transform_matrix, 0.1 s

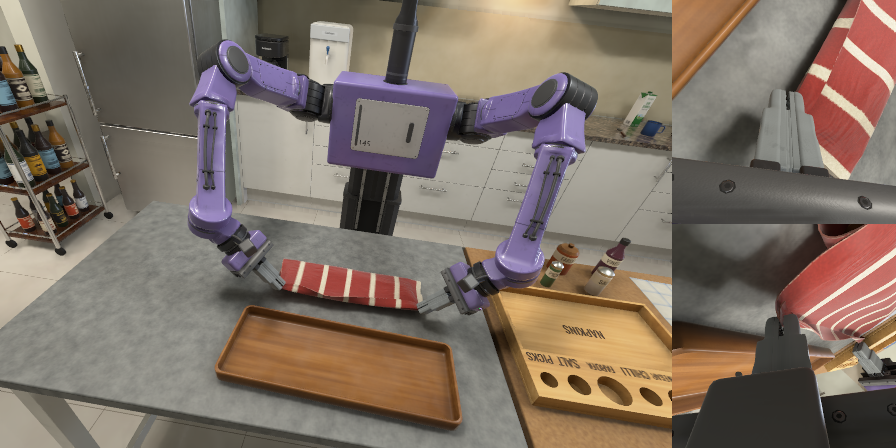R 538 -207 53, -1 65 -76, -85 40 35, 2. L 537 128 52, -1 -64 -76, -85 -40 35, 1. Base. Camera 1047 -55 584, -82 -5 -56, -13 99 10
right matrix: -0.530 -0.848 -0.010 0.538 -0.649 0.398 0.649 -0.207 -0.547 0.350 -0.761 0.053; gripper: 0.002
left matrix: 0.532 -0.847 -0.007 0.537 -0.650 -0.403 -0.644 0.128 0.543 0.347 -0.765 0.052; gripper: 0.001
base: 0.000 0.000 0.000

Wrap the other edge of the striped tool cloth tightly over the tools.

right matrix: -0.493 -0.870 -0.003 0.540 -0.663 0.373 0.649 -0.207 -0.564 0.322 -0.761 0.031; gripper: 0.024
left matrix: 0.499 -0.867 0.001 0.540 -0.662 -0.382 -0.645 0.129 0.559 0.321 -0.764 0.030; gripper: 0.024
